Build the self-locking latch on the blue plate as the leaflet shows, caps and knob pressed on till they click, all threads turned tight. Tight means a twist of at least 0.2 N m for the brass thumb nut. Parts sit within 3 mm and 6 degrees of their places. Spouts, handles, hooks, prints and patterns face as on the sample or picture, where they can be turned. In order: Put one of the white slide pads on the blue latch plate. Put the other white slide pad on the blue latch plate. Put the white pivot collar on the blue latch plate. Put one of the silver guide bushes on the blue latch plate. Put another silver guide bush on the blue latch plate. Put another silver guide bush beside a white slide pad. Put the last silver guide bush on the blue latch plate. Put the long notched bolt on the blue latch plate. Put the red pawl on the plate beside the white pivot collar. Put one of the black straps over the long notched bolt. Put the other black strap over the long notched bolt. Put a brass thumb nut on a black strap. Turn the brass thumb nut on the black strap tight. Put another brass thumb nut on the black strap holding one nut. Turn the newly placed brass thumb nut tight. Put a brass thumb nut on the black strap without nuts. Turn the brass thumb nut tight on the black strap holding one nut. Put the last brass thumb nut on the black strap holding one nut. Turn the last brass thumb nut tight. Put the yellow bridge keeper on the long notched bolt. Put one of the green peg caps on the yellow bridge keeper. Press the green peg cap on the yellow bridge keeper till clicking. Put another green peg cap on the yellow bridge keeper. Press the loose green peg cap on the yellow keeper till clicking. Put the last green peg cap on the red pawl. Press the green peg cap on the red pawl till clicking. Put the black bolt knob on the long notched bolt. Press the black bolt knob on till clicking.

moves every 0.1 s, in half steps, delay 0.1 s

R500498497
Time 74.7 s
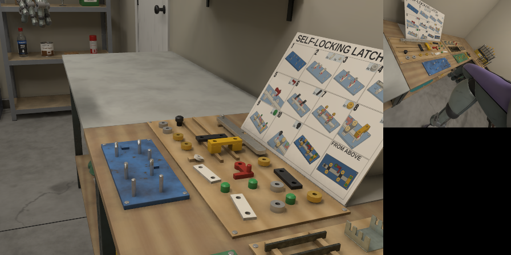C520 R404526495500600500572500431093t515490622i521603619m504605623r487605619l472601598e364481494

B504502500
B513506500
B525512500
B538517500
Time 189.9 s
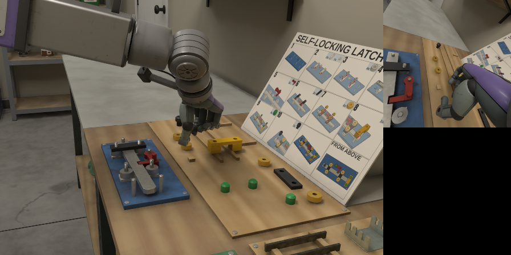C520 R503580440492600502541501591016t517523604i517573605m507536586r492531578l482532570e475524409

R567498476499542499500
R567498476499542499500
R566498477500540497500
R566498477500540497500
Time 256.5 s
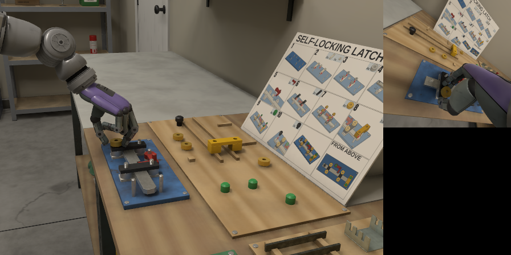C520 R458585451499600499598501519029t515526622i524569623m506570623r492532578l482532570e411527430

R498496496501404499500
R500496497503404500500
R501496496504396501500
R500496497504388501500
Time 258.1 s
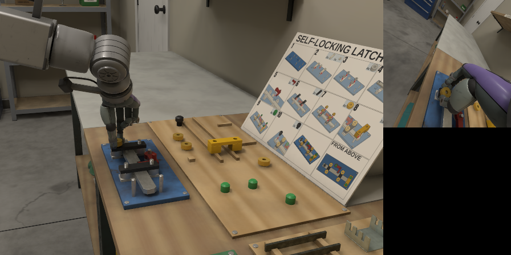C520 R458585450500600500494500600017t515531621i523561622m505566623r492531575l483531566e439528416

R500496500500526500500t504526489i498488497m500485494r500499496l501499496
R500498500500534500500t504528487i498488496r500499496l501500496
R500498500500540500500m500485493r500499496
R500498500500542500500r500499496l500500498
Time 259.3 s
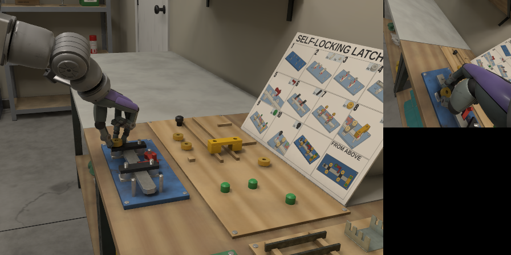C520 R458585451500600500564500577016t512531621i525560622m506566623r492529564l483531556e419527419

R501498499501544499500
R501498499501542499500
R503496497499540499500t504527488i497489497m499481492
R504496496499534499500
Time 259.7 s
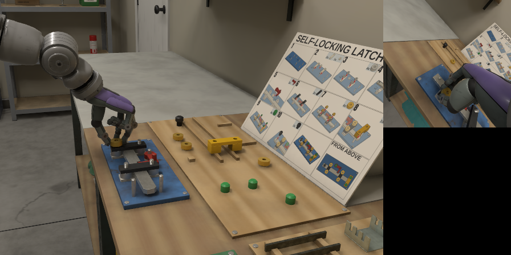C520 R457585451500600501581500559013t517533621i524557621m506566623r492529564l483531556e415527422

R504496496499524499500
R503498494500514500500
Rt503525489i498494498m501482492
R503498491t503522491i499495499m501484494
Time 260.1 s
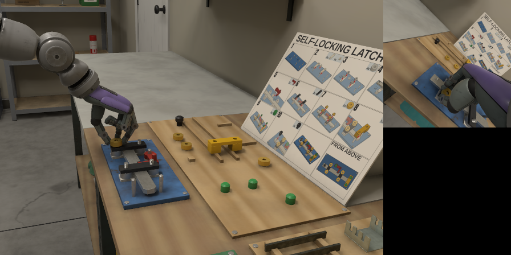C520 R457585452500600501590500544012t516533621i523556621m504565623r492529564l483531556e412527426

Rt503520492i499497499m501486495
Rm499484493
Rt502515495i499497499m499488495r500500499
Rt500505499i500499500m500496499
R503498491499498501500t500500499i500501500m501500500r499500500
Rt500500499m500501500r499500500
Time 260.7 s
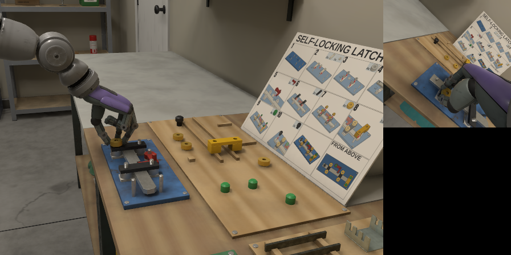C520 R458585452500600501590500544014t516532622i524557622m506566624r492529564l483531556e412527425

Rt500500499i499501500r500500499
Rt500499500i499501501m500501500r500500499
R503500494499500499500t500497500i499503501m500503500
Rt499494500i500510501m500507499r500500503l500500502
Ri500515500m500506499r500501507l500500508
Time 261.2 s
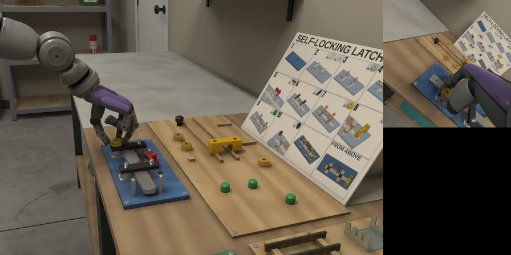C520 R458584451500600500590500544023t516528621i524562623m506571624r492529565l483531556e413527425

Rt499497501i499513500m500502500r500501505l500500510
Ri499505500m500499500r500501503l500501510
R499498499500498500500i500499500m500497500r500501503
R499498499500490500500m500497500r500501503l500502504
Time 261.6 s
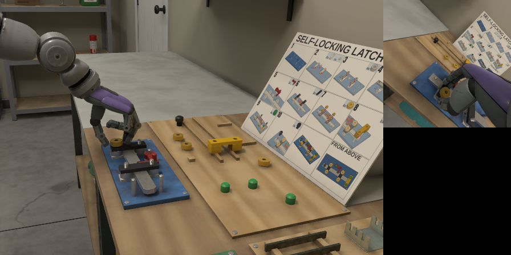C520 R458585451500600500590500544033t515525622i523573623m506573623r492530572l482531565e413527425

R497498497500480500500r499501503l500501502
R498500496500464500500i500499500r499501503l500501502
R500498497500448500500
R500498497501436501500r500500502
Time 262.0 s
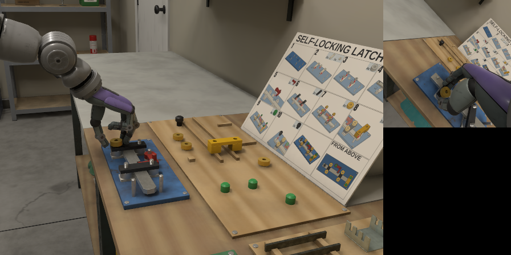C520 R458585451500600500581500559030t515525622i524570623m506570623r491531576l482532568e414527423

R500498497501438501500t500502500i500498500m500497500l501500502
R500498497501452501500t500505500i500495500m500494500r500500501
R499498499500466500500t500506500i500494500
R499498499t500505500i500494500m500494500
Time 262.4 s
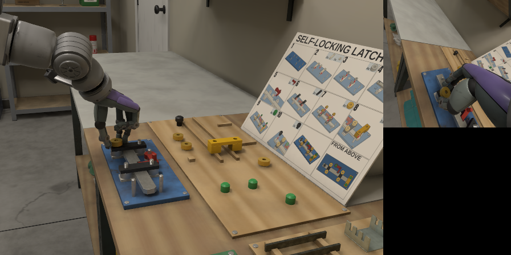C520 R458585450500600500552500585023t516529622i524566623m506567624r491531578l482532570e424527417

R499498499500494500500t499500499i500494499m500499499
Rt500511496i499495499m500493497r500499498l500500499
Rt502521492i498491498m500488495r500499496l501499496
Rt502522492i498492498
R499498499500502500500i498491497m499488495r500499496l502499496
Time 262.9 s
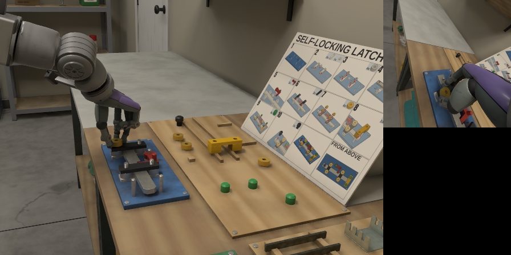C520 R458585450500600500550500587018t515530622i524562623m506565623r491531577l482532569e424527417

R499498499500506500500m499487495r500499496l502500496
R499498499500516500500r500499496l502500496
R499498499501526499500t503521492i499491498r500499496l501499496
R499498499501534499500t504524490i499489497m499485494r500499496l500499496
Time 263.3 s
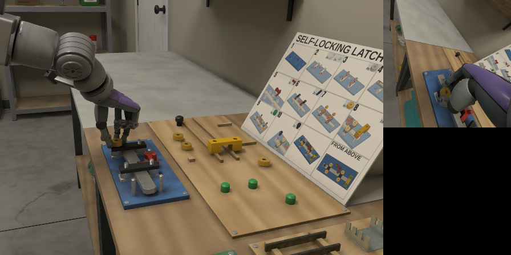C520 R458585451500600500553500585018t515531622i523562622m506565623r491530573l484531563e423527418

R501498499500538500500t505527488i498488497m499483493r500499496l500499496
R501498499500540500500t506528487i497488496m499482492r500499496
R500498500500542500500t507528487r500499496l500501498
R501498499500542500500t509528487r500500496
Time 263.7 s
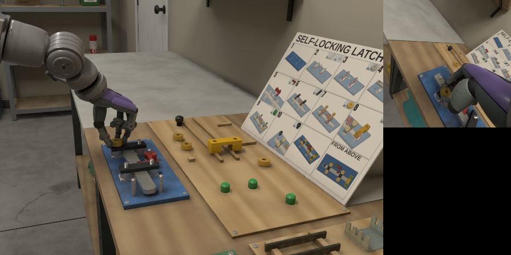C520 R458585451500600500572500569016t511531621i524561622m506565623r492529569l484530558e418527420

R503498497500542500500
R501498496499542499500t513528487i498489497r500500497
R501498496499542499500
R501498496499542499500t514528487r500500497
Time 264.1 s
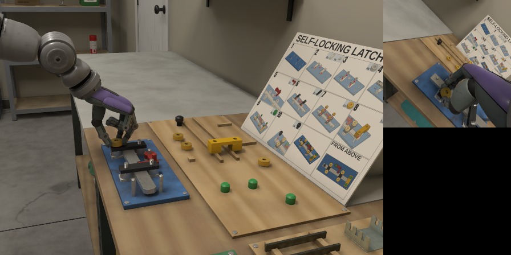C520 R458585451500600500588500548016t509532621i524560622m506565623r492528566l483531557e413527424

R503498497500540500500
R501498496500534500500t516529487
R503498494500524500500
R503498491499516499500t506526488m500480491
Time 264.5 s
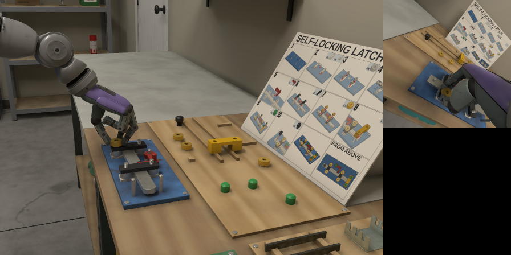C520 R458585452500600501597500523013t518534621i524557622m506566623r492528565l483531557e410527430

Rt500523489i497490496m499477490
Rt493516492i498491497m499482493
Ri498489496
hold
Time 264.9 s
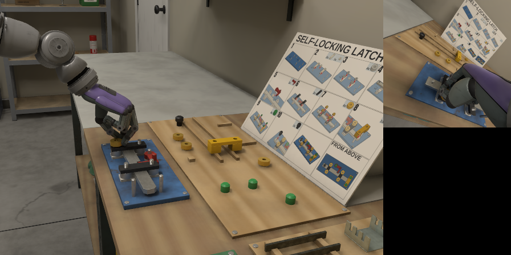C520 R459585452501600501598499518000t527548616i523557622m503562623r492528565l483531557e410527431

R496498490t495511494m501484493
R500498500t494503498i498494498m500489495r500501502l501500503
R504500510t491488504i500505501m501500499r500500505l500500505
R506498517t489478506i501513502m501508500r500502509l500500511
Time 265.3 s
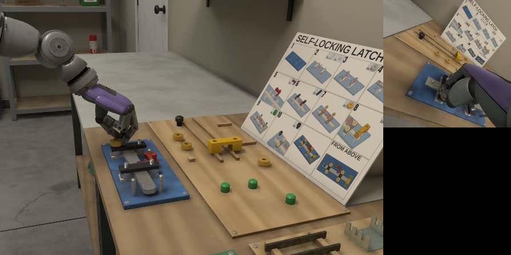C520 R459584452501600500598499518000t527548616i523557621m505562623r492528565l483531557e410527431

R503498520t489476506i501513502m501510501l499501511
R500496517t490476505m501509501r500501504
R499492510t493484502r499501503l499501505
R499484504t499497500m500501500r499501503
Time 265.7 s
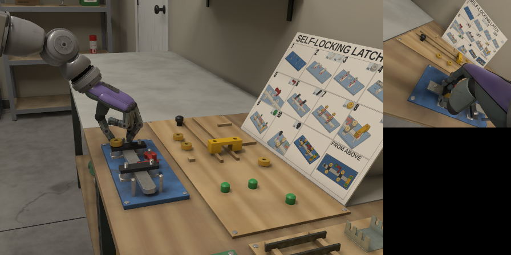C520 R460584456500600500598500518032t514523622i524570623m506571623r492530575l482532568e412526435

R500480500t502503500
R499484499
Rt501503500
hold
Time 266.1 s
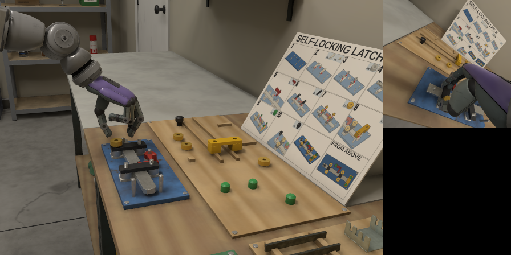C520 R460581456500600500598500518033t515523622i524570623m506571623r491531578l481532570e412524435

hold
R504492501500498500500t500499500i500502500m500501500
R510484507500496500500
R526480516500488500500
R543482527500480500500
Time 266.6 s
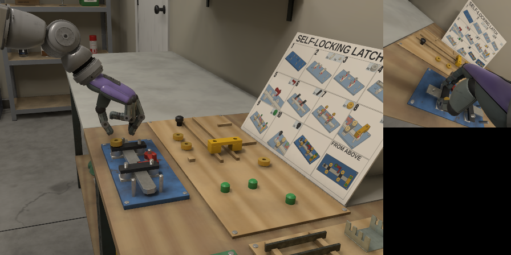C520 R461579457500600500598500520033t515523622i524572623m506572623r491531578l481532570e414522436

R562488539501472501500
R575492549501468501500
R582496553500466500500
R582502553501464499500
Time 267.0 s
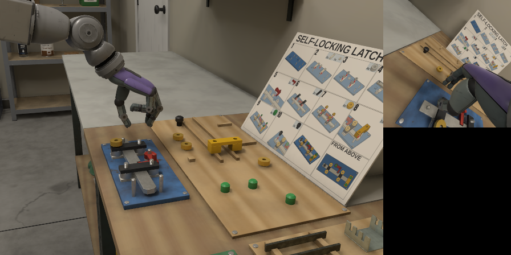C520 R471578464499600500594501535034t515523622i524572623m506572623r491531578l481532570e425522439

R572508546501468499500
R559512537501474499500
R537516525501482499500
R520516514
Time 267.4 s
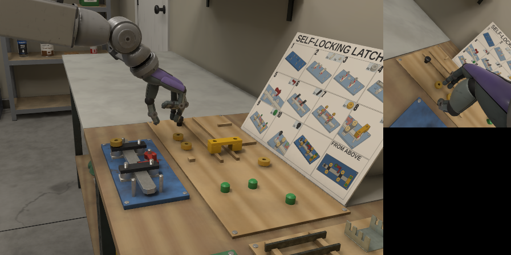C520 R487579474500600499583501555034t515523622i524572623m506572623r491531578l481532570e444524445

R506510506
hold
hold
hold
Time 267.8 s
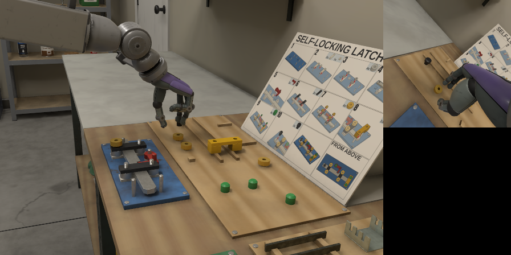C520 R488581476500600500582500557034t515523622i524572623m506572623r491531578l481532570e446526445

hold
R504506504t500498500i500502500m500502500
R510514512
R515534519
R515546519
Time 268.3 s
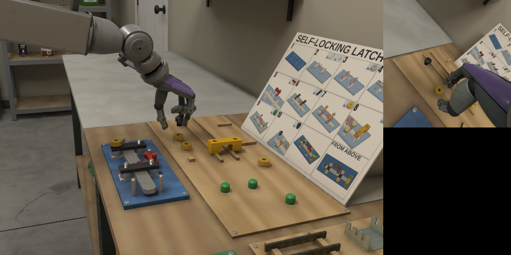C520 R490583477500600500582500557037t514522622i524574623m506574623r491531578l481532570e447527446

R510546512
R504534504t501503500i500493500m500498500
R499520499t501507500i500490500m500494500
Rt500510500i500490500m500491500
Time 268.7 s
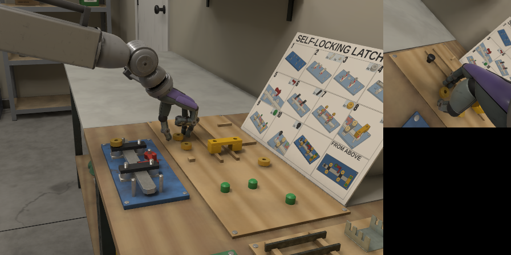C520 R492592480500600500582500557032t515523622i524569624m506572623r491531578l481532570e449535449

R499500499t500511500i500492499m500489500
Rt500504498i499495499m500498499
Rt501508497i499492498m500497498r500499497l501500498
Rt502513495i499492498m500496497r500499496l502499496
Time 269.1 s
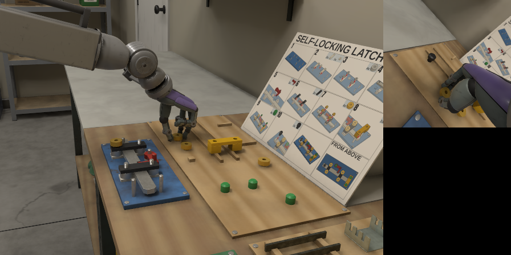C520 R491592480500600500582500557021t515528622i524562623m506565623r491531578l481532570e449535449

hold
Rr500499496l502500496
Rt501508498i499495499m500498500r500499496l502500496
Rr500499496l502500496
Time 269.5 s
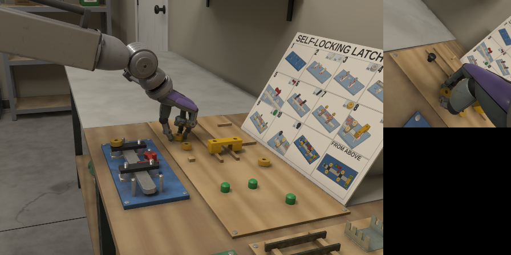C520 R491592480500600500582500557018t515530621i524561622m506565622r491530574l483531565e449535449

Rr500499496l501500496
R500492497r500499496l501500496
R500482497
R497462497500498500500m500497499r500499496l500500497
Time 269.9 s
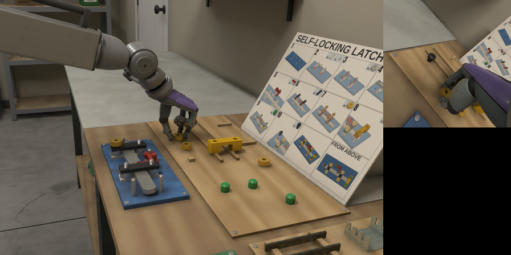C520 R492591479500600500582500557019t515529622i524561623m506565623r492529569l484531559e449534449

R496440496500496500500
R488430486500488500500r500500496l500500499
R477438472500480500500
R465458458500470500500
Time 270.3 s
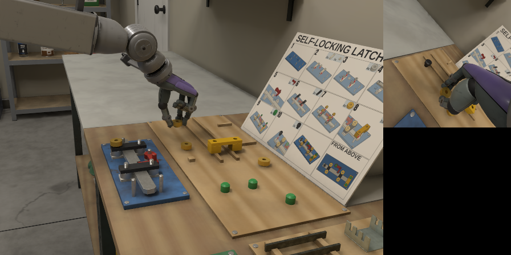C520 R490581478500600500579500561019t515529622i524561623m506565623r492528566l483531557e449527448

R458478452500462500500t502510497i499493498m500496498r500501497
R456490447501458501500t502511497m499495498
R455496446501458501500
R455498446501458501500l501500500
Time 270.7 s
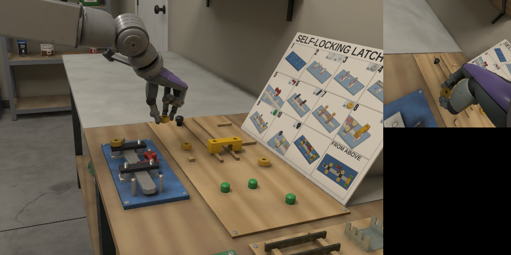C520 R482577469500600500561500579018t515529622i524561622m506565622r492529565l483531557e445522437

R453500445500458500500r500500498
R456504447499460501500
R462510453499464501500
R471514464499472501500
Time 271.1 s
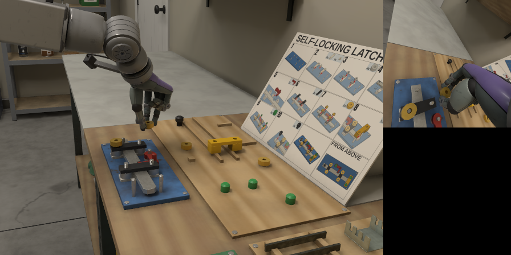C520 R473578458500600500535500594018t515530622i524561622m506564622r492529564l483531556e443522423

R481518476500482500500
R490514488500486500500t502509498i498494499m500497499
R494508494500482503500t501507498i499495499
R497500497500468503500l500500501
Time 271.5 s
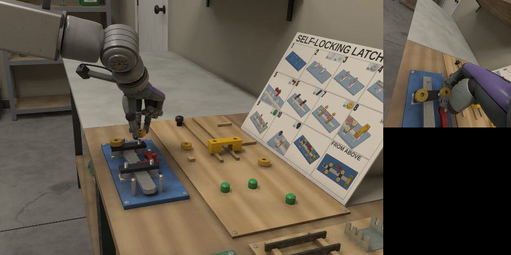C520 R471581455501600500525500597018t515529622i524561623m506564622r492529564l483531556e443525420

R499498499499446501500
R500498500500424500500t501508498
R500500500500406500500t502510498
R501498499500394500500t502511497i498494499m500496499
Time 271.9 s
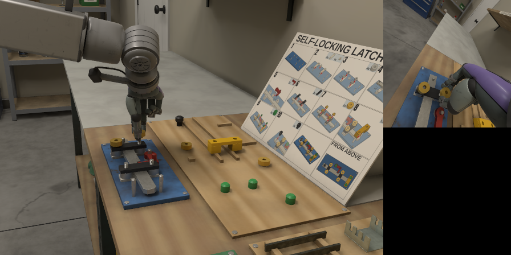C520 R470581455500600500478500597018t515529622i524560622m506564622r492529564l483531556e456525422

R499498499500388500500t502512496m500496498
R499496499499386501500t502513496i498493498m500494498
R499498499499388501500
R500498500499394501500i499492498
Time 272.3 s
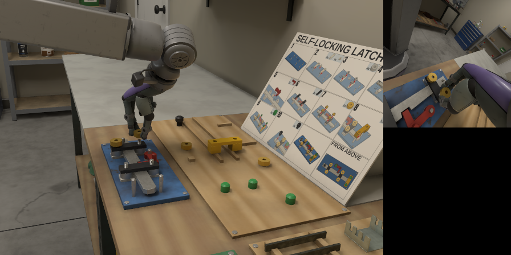C520 R470581454501600500417501556018t515529622i523561622m506564622r492529564l483531556e471526434

R500498500499408501500
R500498500499428501500
R499498499499450501500
R497498500499472501500
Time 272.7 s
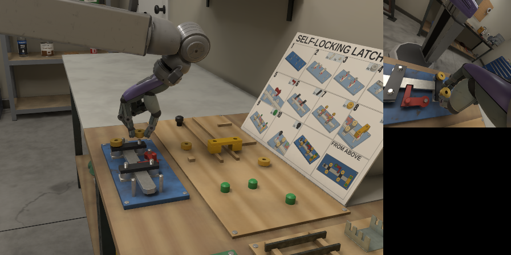C520 R471581455500600501400500508018t515529622i524561623m506564622r492529564l483531556e475526446

Rt501510497i499493498m500496498
Rt501509498i499494499m500497499
R499498499499500499500
hold
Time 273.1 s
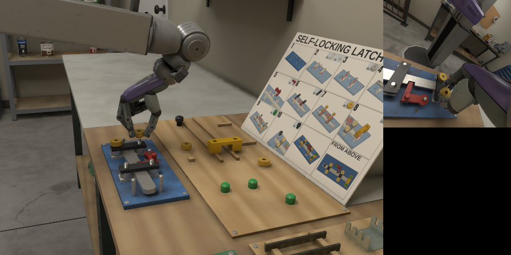C520 R470581455500600500400500503018t515529622i524561623m506564622r492529564l483531556e475526448

Rm500496499l501500501
hold
hold
R500500497
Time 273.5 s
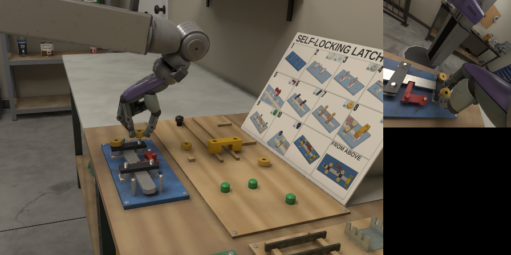C520 R470581455500600500400500503018t514529622i524560622m506564622r492529564l483531557e475526448

R498502496
R498504496
R497504497
R499506499
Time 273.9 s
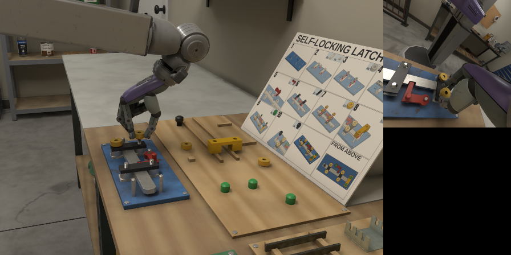C520 R470582454500600500400500503018t514529622i524560622m506564622r492529564l483531557e475526448

R499506499
R499508499
R499506499
R499504499
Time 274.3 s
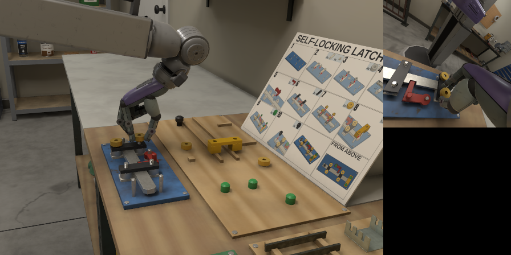C520 R470584454500600499400500503018t514529622i524560622m506564622r492529564l483531557e475528447

hold
hold
R499500499500510500500t502512497m500496498
R499500499500524500500t502513496i499494499m500495498
R499500499500548500500t502514496
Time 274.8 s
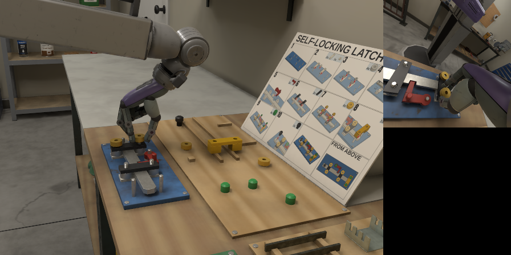C520 R470584454500600499400500507018t514529622i524560622m506564622r492529564l483531557e475528447

R499500499501570499500t503514496
R499500499501592499500
R499500499503606500500t504513497m500494498
R500500500503614500500
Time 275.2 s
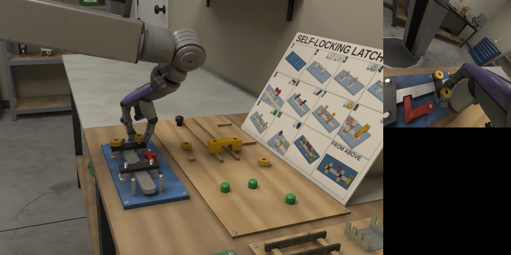C520 R470584454500600499415501553017t514529622i524560622m506564622r492529564l483531557e473528437

R500500500501618499500
R500500500500618500500
R499500499501620499500
R500500497501618499500
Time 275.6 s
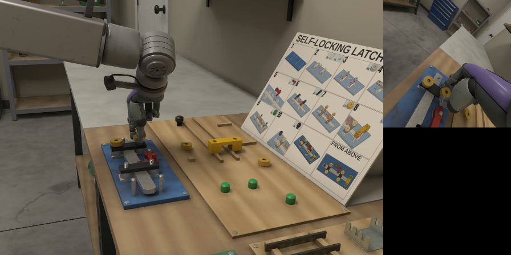C520 R470584455499600499477501597017t515530622i524560622m507564622r492529564l483531557e459528423

R500500497501618499500
R500500497501618499500
R500500497500618497500t502511496i498492498m499493497
R500500497500610497500
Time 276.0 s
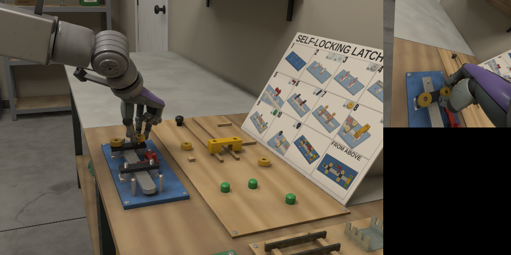C520 R470584455499600500553501585017t515530622i525561623m507565623r492529564l483531557e439527421

R500500497500602497500
R498500496499598499500
R498500496499598499500
R498500496499602499500
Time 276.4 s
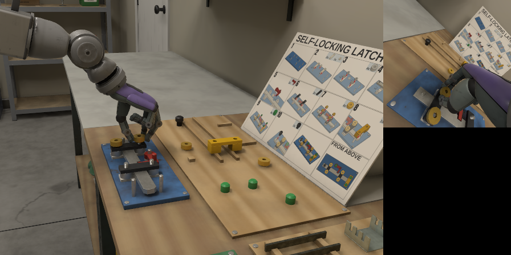C520 R470584455499600500594501533017t516531622i524562623m506565622r492529564l483531557e425527430

R498500496499608499500
R500498497499614499500
R500498497496616499500
R498498496497620500500t500510497i498490498
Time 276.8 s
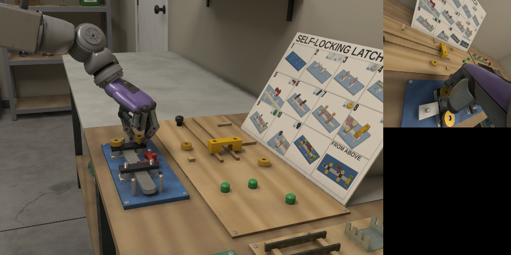C520 R471584455499600501593501463018t516530622i524562623m506564622r492529564l483531557e422527445

R498498496497618500500
R497498497497618500500
R497498497499616501500
R497498497499616501500t499512496i498492498
